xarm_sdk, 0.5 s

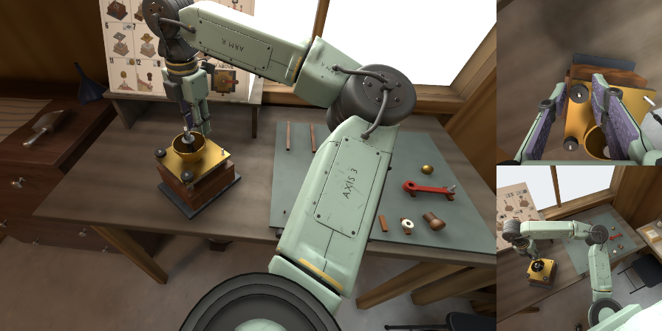R 657 200 136, -1 0 -100, -46 -89 0, 34. Base. Camera 234 10 487, 66 9 -75, 13 -99 0
arm.set_servo_cartesian([657.4, 200.3, 135.9, 180.0, 0.4, -27.7])
arm.set_gripper_position(243)
base.move(0.0, 0.0, 0.0)

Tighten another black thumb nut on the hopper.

arm.set_servo_cartesian([652.6, 201.8, 135.8, 180.0, 0.3, 34.7])
